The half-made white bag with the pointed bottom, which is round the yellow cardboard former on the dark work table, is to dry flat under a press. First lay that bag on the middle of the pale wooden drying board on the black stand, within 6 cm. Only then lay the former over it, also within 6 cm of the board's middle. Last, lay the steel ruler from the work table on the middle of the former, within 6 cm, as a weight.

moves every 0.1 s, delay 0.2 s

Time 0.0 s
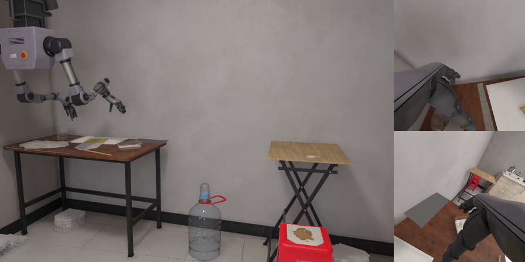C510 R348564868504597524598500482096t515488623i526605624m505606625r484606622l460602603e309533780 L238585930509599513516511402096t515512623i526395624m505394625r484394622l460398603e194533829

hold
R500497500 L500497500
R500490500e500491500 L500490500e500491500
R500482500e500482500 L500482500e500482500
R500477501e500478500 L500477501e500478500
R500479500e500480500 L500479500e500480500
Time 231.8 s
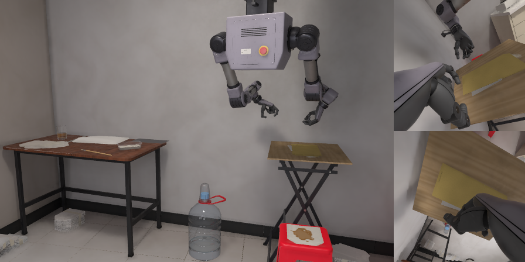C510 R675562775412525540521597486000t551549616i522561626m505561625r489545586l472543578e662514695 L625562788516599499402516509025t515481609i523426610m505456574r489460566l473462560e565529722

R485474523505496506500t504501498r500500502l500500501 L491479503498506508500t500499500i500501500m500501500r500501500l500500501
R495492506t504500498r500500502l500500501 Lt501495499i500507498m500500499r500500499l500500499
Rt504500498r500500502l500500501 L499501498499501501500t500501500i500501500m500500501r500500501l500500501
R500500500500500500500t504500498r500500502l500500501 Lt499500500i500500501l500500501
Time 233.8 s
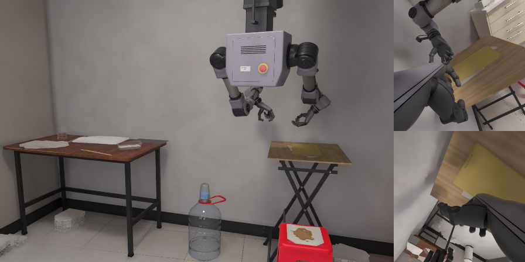C510 R666572788407510534510599497000t576554601i522561626m505561625r489547599l472543585e663528704 L620576789501600495402502521018t515476608i523431610m505457575r489460566l473462560e568549728

R500520500t503502497r500501502l500500501e500521500 L500521500e500521500
R500519500t503501497l500500501e500520500 L500520500e500520500
R500519500t503501497r500501502l500500502e500521500 L500519500e500520500
R500520500t503501497e500520500 L500520500e500520500
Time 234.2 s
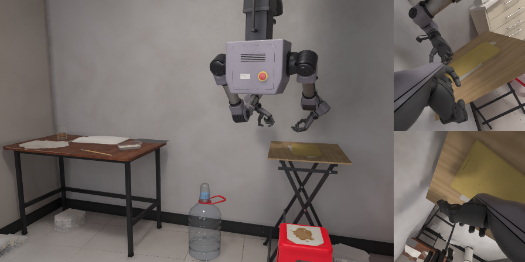C510 R666581788407510534510599497000t580556597i522561626m505561625r489547601l472543587e663537704 L620585789501600495402502521018t515476608i523431610m505457575r489460566l473462560e568558728

R500521500t503501497r500500502l500501502e500520500 L500520500e500520500
R500520500t502502496r500500502l500501502e500521500 L500520500e500521500
R500517500t502502496r500501502e500522499 L500518500e501520500
R500513500t502502496r500501502l500501502e499522499 L500513500e501519501
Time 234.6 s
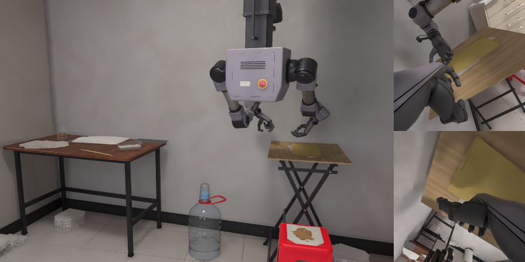C510 R666590788407510534510599497000t584558593i522561626m505561625r489548604l472543589e663546704 L620594789501600495402502521018t515476608i523431610m505457575r489460566l473462560e568567728

R500508500t503502497r500501502e500514499 L500508500e501512501
Rt503501497e500504500
Rt503501497r500501502l500501501
Rt502501496
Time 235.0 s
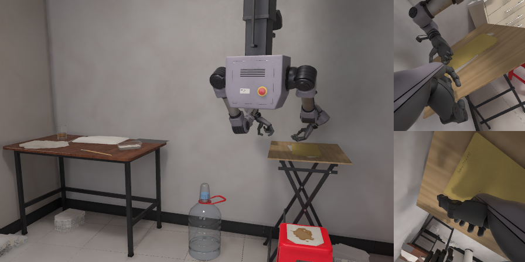C510 R666595788407510534510599497000t587560588i522561626m505561625r489549607l472544591e663552703 L620599789501600495402502521018t515476608i523431610m505457575r489460566l473462560e569572728

R500501500t502502496r500501502l500500501
Rt502502496l500500501
Rt502502496r500501502l500500501 B500501500
Rt502502496l500501501 B499506500
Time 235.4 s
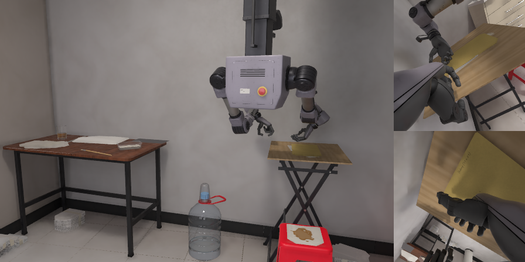C510 R666595788407510534510599497000t590562584i522561626m505561625r489550609l472545592e663552703 L620599789501600495402502521018t515476608i523431610m505457575r489460566l473462560e569572728

Rt502502496r500501502l500501501 B499513501
Rt502502496l500501501 B498521502
Rt502502496r500501502l500500501 B497529502
Rt501502496r500501502l500500501 B496537502
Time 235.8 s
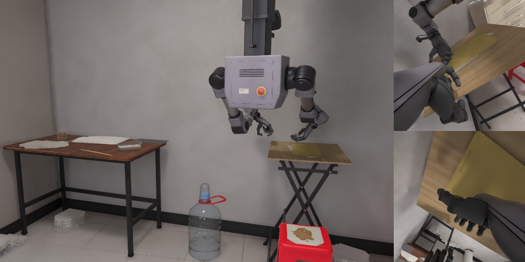C510 R663595790407510534510599497000t593565578i522561626m505561625r489551611l472546594e658552706 L616599791501600495402502520018t515476608i523431610m505457575r489460566l473462560e564572730

Rt501502496r500501502l500500501 B496544503
Rt501502496r500502502l500501501 B495549504
Rt501502496l500501501 B494555504
Rr500502502l500501501 B494559504
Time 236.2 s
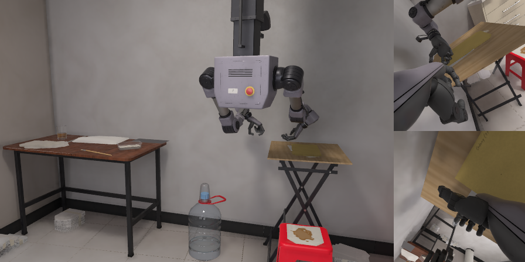C510 R646595797406510533510599497000t594568573i522561626m505561625r489553614l472546595e640552714 L599599798501600495402502520018t515476608i523431610m505457575r489460566l473462560e546572737

B494564504
Rl500501501 B493565504
Rr500501501 B493569505
Rr500501501l500500501 B493569505
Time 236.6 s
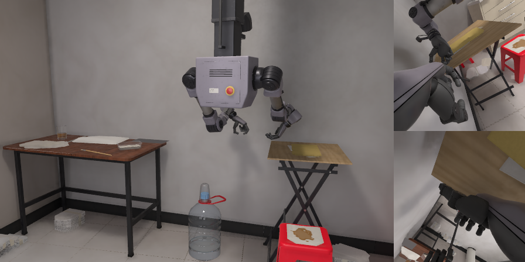C510 R619595808406510532510599497000t595569570i522561626m505561625r488555616l472547596e614552725 L573599808501600495402502518018t515476608i523431610m505457575r489460566l473462560e519572747

Rr500501501l500500501 B493570505
Rr500501501 B493567504
Rr500501501l500501501 B493566504
Rr500501501l500501501 B494564504
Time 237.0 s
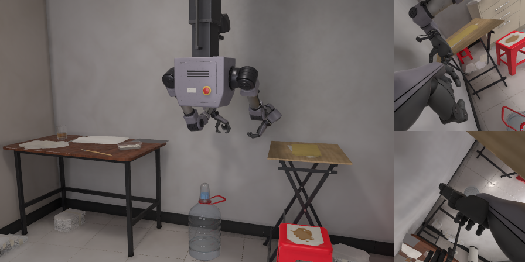C510 R588595821405510531510599497000t595569570i522561626m505561625r488556617l472548598e584552737 L541599820501600495401502517018t515476608i523431610m505457575r489460566l473462560e489572758

Rr500501501l500501501 B494561505
Rr500502501l500501501 B494555504
Rr500502501l500501501 B495550503
Rr500501501l500501501 B496546503
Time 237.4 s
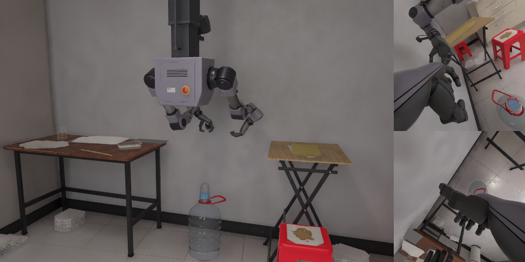C510 R559595831405510529510599497000t595569570i522561626m505561625r488558619l471549599e558552747 L513599830501600495401502516018t515476608i523431610m505457575r489460566l473462560e463572767

Rr500501501l500501501 B496539503
Rr500501501l500501501 B496532503
Rr500501501l500501501 B497523502
Rr500501501 B499515501
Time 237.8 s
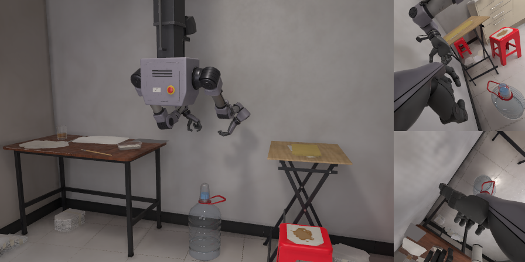C510 R540595838405510529510599497000t595569570i522561626m505561625r488559620l471550600e541552754 L494599837501600495401502515018t515476608i523431610m505457575r489460566l473462560e445572773

Rr500501501l500501501 B500508500
B500505500
Rl500501501 B499508500
Rl500501501 B499516501
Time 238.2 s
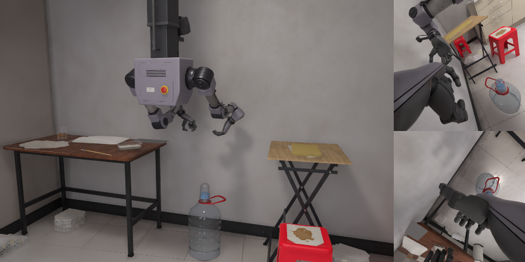C510 R535595840405510528510599497000t595569570i522561626m505561625r488561621l471551601e537552756 L488599839501600495401502514018t515476608i523431610m505457575r489460566l473462560e441572774

B499525502
Rl500501501 B499534502
B498541502
Rl500501501 B498548503
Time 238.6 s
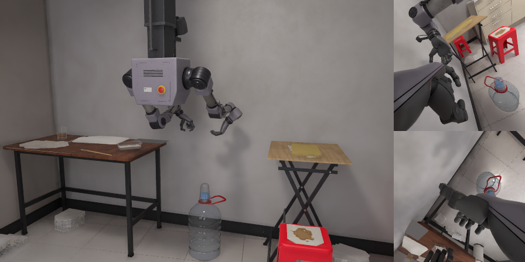C510 R527595843405510528510599497000t595569570i522561626m505561625r488561621l471552602e527552760 L481599841501600495401502514018t515476608i523431610m505457575r489460566l473462560e431572778

Rl500501501 B497553503
B497557503
Rl500501501 B497561503
B497566504
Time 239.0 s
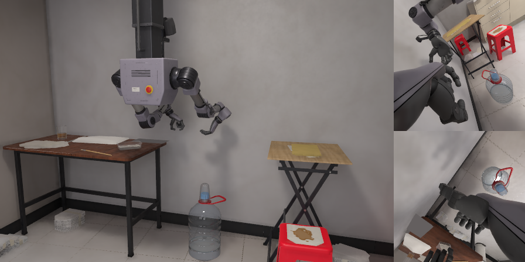C510 R505595852404510527510599497000t595569570i522561626m505561625r488561621l470553604e506552768 L459599850501600495401502513018t515476608i523431610m505457575r489460566l473462560e409572786

Rl500501501 B497569504
Rl500501501 B497569504
Rl500501501 B496570504
Rl500501501 B496569504
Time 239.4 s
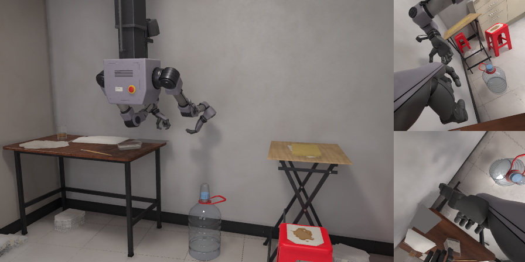C510 R476595864404510526510599497000t595569570i522561626m505561625r488561621l470555605e477552780 L430599861501600495401502512018t515476608i523431610m505457575r489460566l473462560e381572797

Rl500501501 B497567504
Rl500502501 B497565504
B497561503
Rl500502501 B497557503
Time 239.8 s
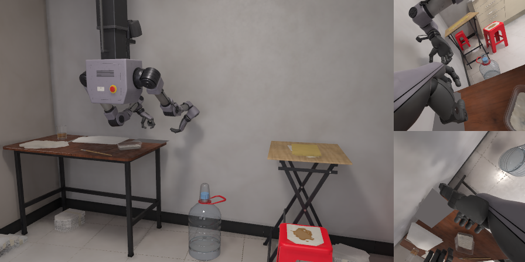C510 R446595875404510525510599498000t595569570i522561626m505561625r488561621l470556606e448552791 L400599871501600495401502511018t515476608i523431610m505457575r489460566l473462560e352572807

B498552503
Rl500501501 B498546503
Rl500501501 B498540502
Rl500502501 B498532502
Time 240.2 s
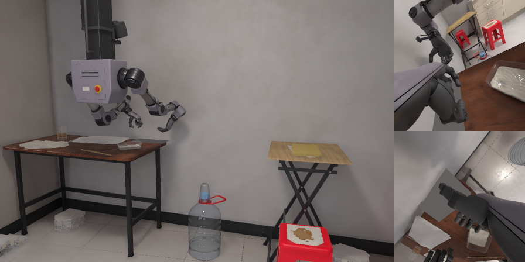C510 R422595884403510524510599498000t595569570i522561626m505561625r488561621l470558607e426552800 L376599880501600495401502510018t515476608i523431610m505457575r489460566l473462560e329572814

Rl500502501 B499524501
Rl500502501 B500515501
Rl500502501 B500508501
Rl500501500 B500505501
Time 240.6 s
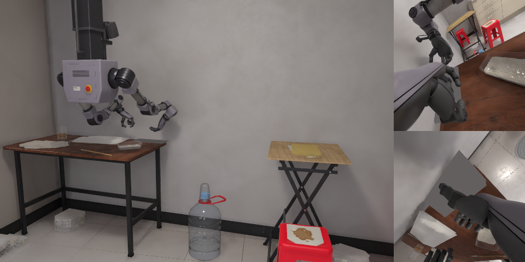C510 R409595888403510523510599498000t595569570i522561626m505561625r488561621l469561609e415552804 L363599884501600495400502509018t515476608i523431610m505457575r489460566l473462560e318572818

B500509500
B500517501
B500526502
B500535503
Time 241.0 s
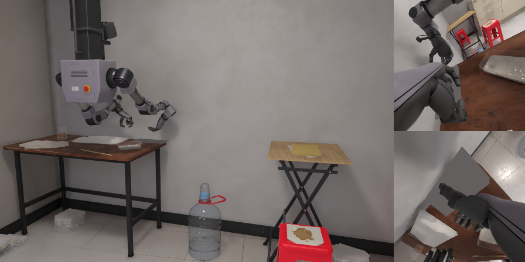C510 R407595889403511523510599498000t595569570i522561626m505561625r488561621l469562609e411552806 L360599885502600495400502509018t515476608i523431610m505457575r489460566l473462560e315572819

B501542504
B501548504
B500553504
B500558505
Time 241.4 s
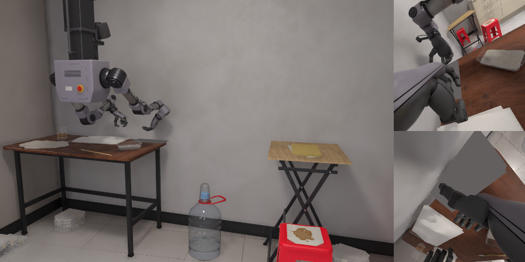C510 R390595896403510522510599498000t595569570i522561626m505561625r488561621l469562609e394552813 L343599892501600495400502508018t515476608i523431610m505457575r489460566l473462560e297572826

B501563505
B501566505
B500567506
B500569506
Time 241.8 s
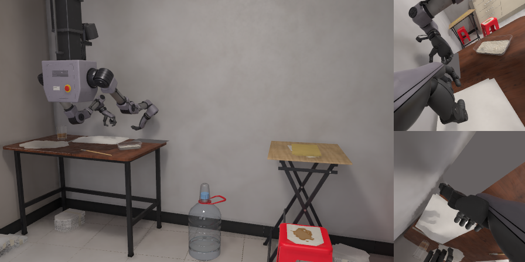C510 R363595907403510521510599498000t595569570i522561626m505561625r488561621l469562609e368552824 L316599902501600495400502507018t515476608i523431610m505457575r489460566l473462560e271572835

B501570506
B501568506
B500566505
B500564505
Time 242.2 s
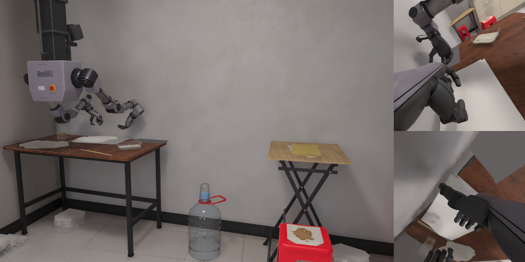C510 R331595919402510519510599498000t595569570i522561626m505561625r488561621l469562609e338552836 L285599913501600495400502505018t515476608i523431610m505457575r489460566l473462560e241572846

B501559505
B501555505
B500550504
B500543504
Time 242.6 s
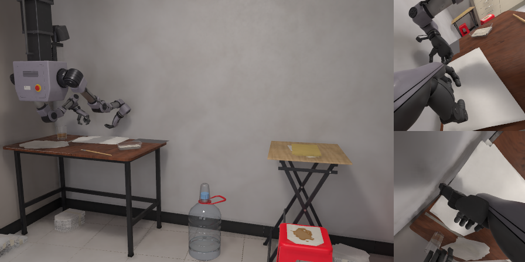C510 R303595929402510518510599498000t595569570i522561626m505561625r488561621l469562609e312552846 L257599922502600495400502503018t515476608i523431610m505457575r489460566l473462560e215572854

B500535503
B501529502
B501521502
B500513501
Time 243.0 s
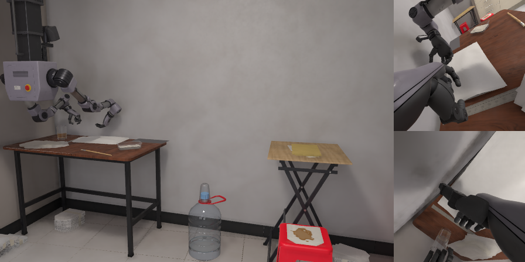C510 R284595935402510517510599498000t595569570i522561626m505561625r488561621l469562609e296552852 L239599928502600495400502502018t515476608i523431610m505457575r489460566l473462560e198572859

hold
hold
hold
hold
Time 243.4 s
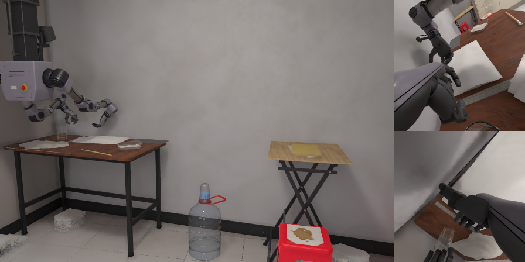C510 R280595937402510516510599498000t595569570i522561626m505561625r488561621l469562609e293552853 L234599930502600495400502502018t515476608i523431610m505457575r489460566l473462560e195572860

hold
hold
hold
L514513498500501500500
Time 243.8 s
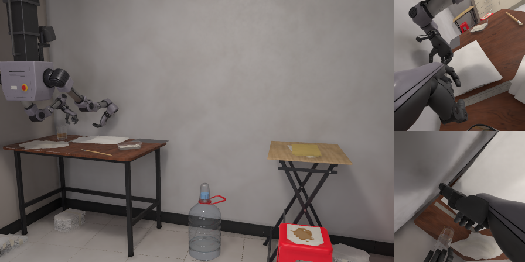C510 R280595937402510516510599498000t595569570i522561626m505561625r488561621l469562609e293552853 L234599930502600495400502502018t515476608i523431610m505457575r489460566l473462560e195572860

L525527496
L521537495500501500500
L508542498
L500543500
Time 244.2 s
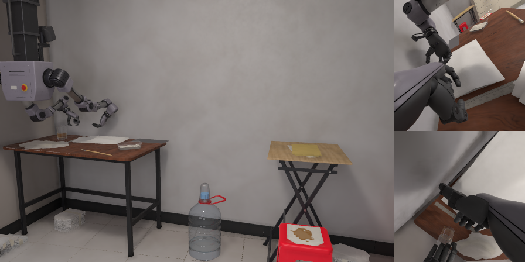C510 R280595937402510516510599498000t595569570i522561626m505561625r488561621l469562609e293552853 L241607929502600495400502503018t515476608i523431610m505457575r489460566l473462560e199571858

L499540500
L500531500
L500519500
L500508500
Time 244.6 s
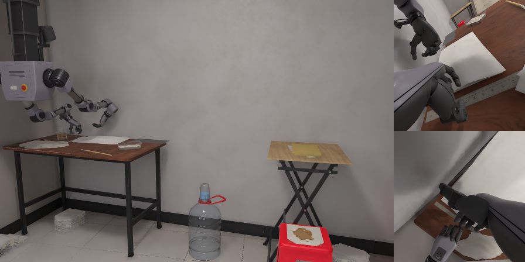C510 R280595937402510516510599498000t595569570i522561626m505561625r488561621l469562609e293552853 L242625928501600495400502504018t515476608i523431610m505457575r489460566l473462560e197572858

L500503500
hold
hold
L500503499
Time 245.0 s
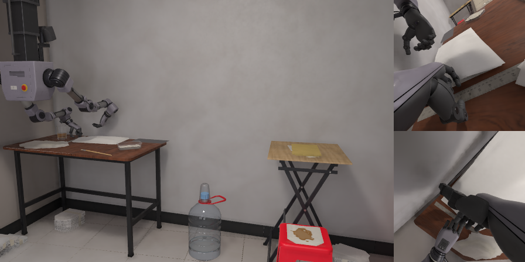C510 R280595937402510516510599498000t595569570i522561626m505561625r488561621l469562609e293552853 L242628928502600495400502504018t515476608i523431610m505457575r489460566l473462560e197572858

L499506498
L499507498
L500506499
L500506499
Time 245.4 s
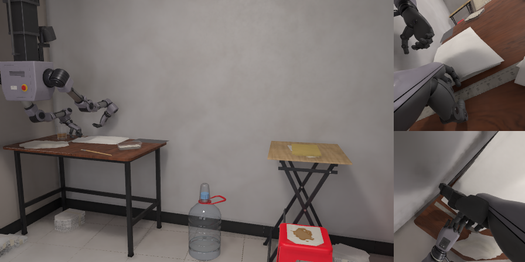C510 R280595937402510516510599498000t595569570i522561626m505561625r488561621l469562609e293552853 L242630928502600495400502504018t515476608i523431610m505457575r489460566l473462560e197573857

L500505499
L499504499
hold
Lt501500501
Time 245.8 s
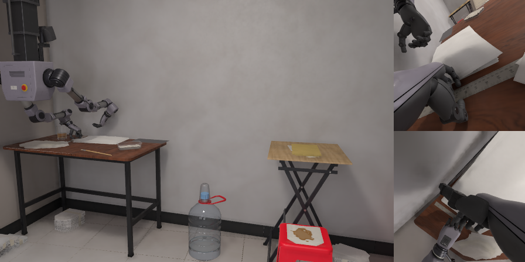C510 R280595937402510516510599498000t595569570i522561626m505561625r488561621l469562609e293552853 L242632928501600496400502504017t515476608i523431610m505457575r489460566l473462560e197573857

hold
hold
L500503498t500501501
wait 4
L500504498500500501500t500501501
L500504498500500502500
L500504498500500503500
hold
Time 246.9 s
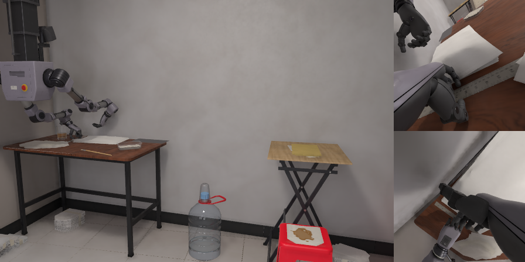C510 R280595937402510516510599498000t595569570i522561626m505561625r488561621l469562609e293552853 L242632928500600496400500504018t516476608i523431609m505457575r489460566l473462560e197573857

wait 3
Lt500498501i500501501
Lt500495501i500504501
Lt500495500
Li500504500
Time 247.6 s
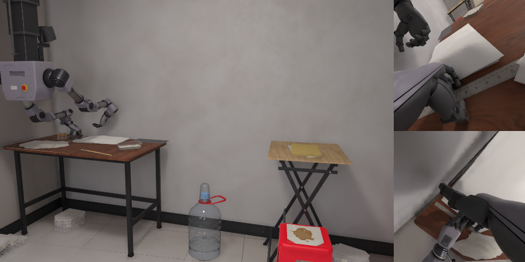C510 R280595937402510516510599498000t595569570i522561626m505561625r488561621l469562609e293552853 L242632928499600496400499504017t516476608i523432609m505457575r489460566l473462560e198572857

Li500504500
Lt500500499i500502499m500500499r500500499l500500499
Lt501495498i500507497m500500497r500500497l500500497
Lt501489496i499511495
Lm500500497r500500497l500500497
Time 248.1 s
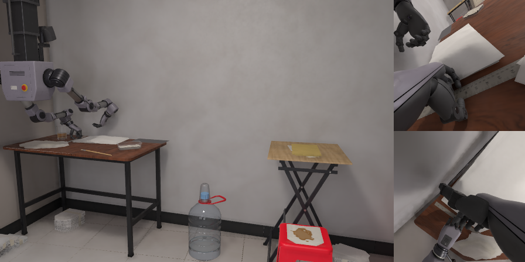C510 R280595937402510516510599498000t595569570i522561626m505561625r488561621l469562609e293552853 L242632928499600496400499504013t515474608i523435609m505457573r489460565l473462559e198572857

Lm500500497r500500497
Lm500500497r500500497l500500498
Lm500500497r500500497l500500498
hold
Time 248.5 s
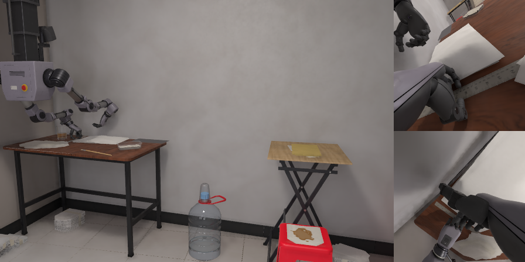C510 R280595937402510516510599498000t595569570i522561626m505561625r488561621l469562609e293552853 L242632928499600496400499503013t515474608i523435609m505456569r489460561l473462556e198572857

L498503500i499512495m500500497r500499497l500499498
L499503504
L500502510m500500497r500499498l500499498
L501502513
L501502514t501488496m500499498r500499499l500499498
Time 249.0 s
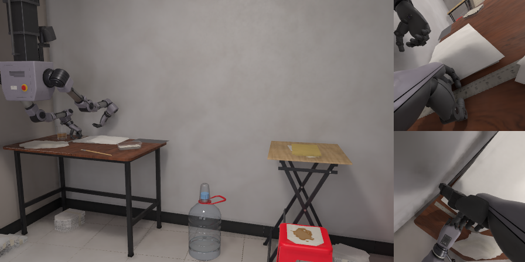C510 R280595937402510516510599498000t595569570i522561626m505561625r488561621l469562609e293552853 L242632929499600496400499504013t515474608i523435609m505456565r488459557l473461553e198571860

L502502512
L502502512
L501502513
L501502513
